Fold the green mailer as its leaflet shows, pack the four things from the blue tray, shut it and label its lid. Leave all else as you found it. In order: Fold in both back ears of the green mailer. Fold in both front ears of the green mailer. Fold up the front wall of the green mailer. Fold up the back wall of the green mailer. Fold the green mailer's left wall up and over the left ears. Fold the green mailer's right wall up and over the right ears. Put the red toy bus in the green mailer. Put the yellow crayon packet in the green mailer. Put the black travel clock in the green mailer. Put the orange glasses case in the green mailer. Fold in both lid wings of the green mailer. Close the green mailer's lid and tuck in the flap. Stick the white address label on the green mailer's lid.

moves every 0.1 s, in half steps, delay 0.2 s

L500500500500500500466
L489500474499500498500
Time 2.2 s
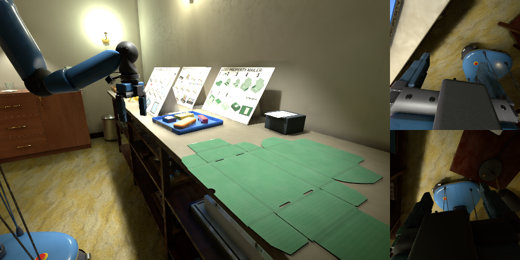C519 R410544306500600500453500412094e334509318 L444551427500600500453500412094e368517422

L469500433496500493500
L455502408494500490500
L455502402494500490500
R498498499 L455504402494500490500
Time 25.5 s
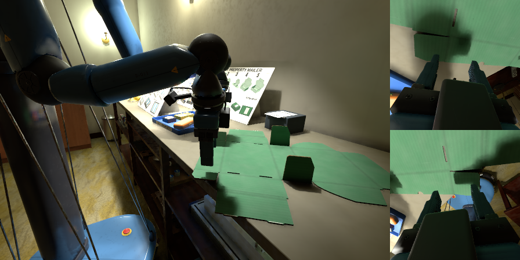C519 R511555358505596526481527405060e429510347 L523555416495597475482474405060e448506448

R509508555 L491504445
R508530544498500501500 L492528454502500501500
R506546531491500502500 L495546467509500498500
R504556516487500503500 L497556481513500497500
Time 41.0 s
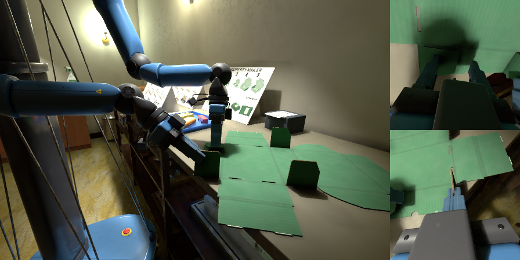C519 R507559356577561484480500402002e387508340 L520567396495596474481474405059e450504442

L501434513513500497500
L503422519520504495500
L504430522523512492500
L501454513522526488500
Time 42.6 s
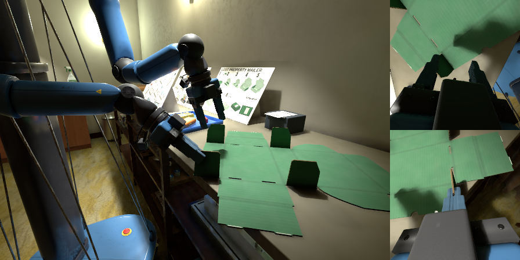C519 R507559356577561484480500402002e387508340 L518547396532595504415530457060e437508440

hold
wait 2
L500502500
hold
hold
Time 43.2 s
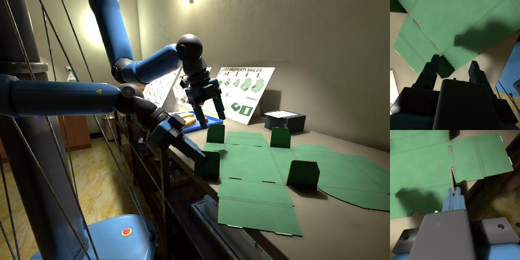C519 R507559356577562484480500402002e387508340 L518547396533594504415531458060e436508441

hold
R507494498502500515500 L500500500503508497464
R513488497504500528500 L499504498504516495500
R516488496507500535500 L497506495504520495500
R518490497507500535500 L498506493504520493500
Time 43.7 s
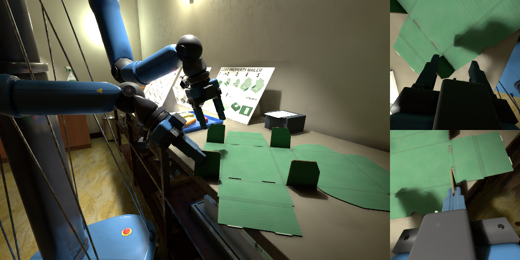C519 R508558356575565485480500402002e388509341 L518548396534594504414532460060e435508441

R518492497507500535500 L498506493504520493500
R518492497506500537500 L497504495504520495500
R518494497508502540500 L497504495504520493500
R519496497508502538500 L498506493504520493500
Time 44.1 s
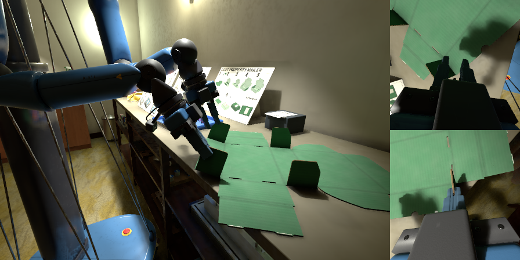C519 R512555355553584489480500402002e404512347 L517549395539592501411538476024e432510443

R519498497506500537500 L497506495504520495500
R520498495506500537500 L499504496504520495500
R520498495507500535500 L499504496504520493500
R520500495507500535500 L497506495504520493500
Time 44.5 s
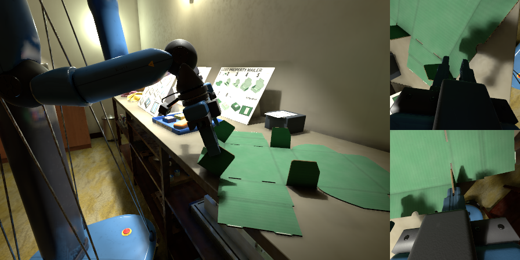C519 R516554354529596494480500402002e423511350 L516550394543590497410543491024e429510445

R519502497507500535500 L495506495504520493500
R520502495507500535500 L498504493504520493500
R520504495506502537500 L498504493505520495500
R519504497507502533500 L499508496504518495500
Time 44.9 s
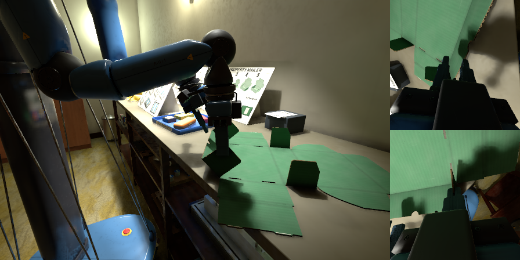C519 R520554354506600499481500402002e438508350 L516551393547588494412547505024e427511446

R511502497505500520500 L507518496501512496500
L516528496
L518532497
L518530497
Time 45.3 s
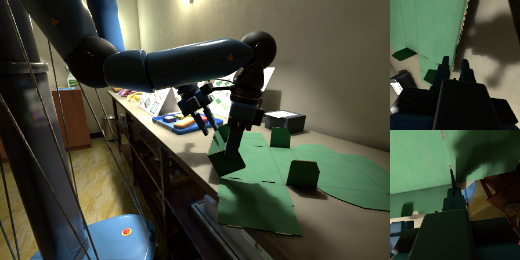C519 R524555353483598504480500402002e454502349 L517555391549587490415550517024e426511447

L511518499
L504506499
hold
hold
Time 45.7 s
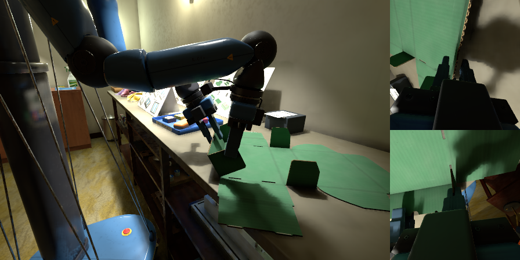C519 R524555353484599504480500402002e453502349 L520560391549587490415550517024e428511446

hold
hold
L498500499500500500476
hold
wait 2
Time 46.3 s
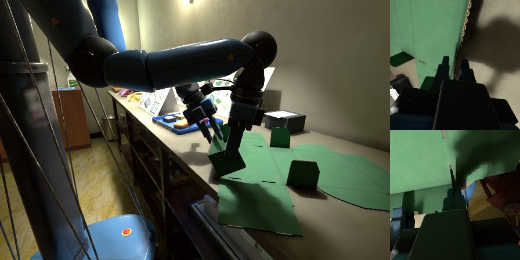C519 R524555353484599504480500402002e453502349 L520560391549587490415550517024e428511446

hold
hold
hold
hold
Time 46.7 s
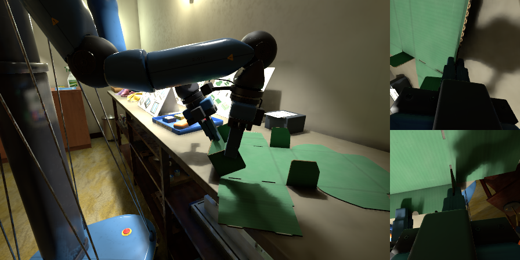C519 R523555353484599504480500402002e453502349 L520560391549587490415550517003e428511446

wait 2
R500500500499500502540
R500500500499500502540
R500500500499500502540
R500500500499500502540
R499500502501500502540
R499500502502500501540
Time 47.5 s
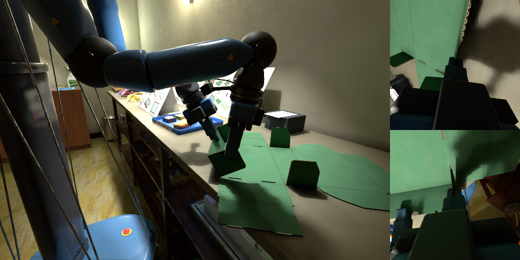C519 R523555353484599503480500402009e453502349 L520560391549587490415550517002e428511446

R500498500500500500540
R501498498500500500540
R500500500500500500540
R500500500500500500529
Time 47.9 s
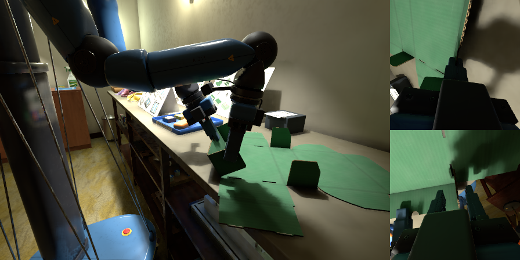C519 R523555353483598504480500402050e454502349 L520560391549586489415550517002e428511446

hold
hold
R502488501499500496500 L504498501502500509500
R502468499497500487500 L509496498504500522500
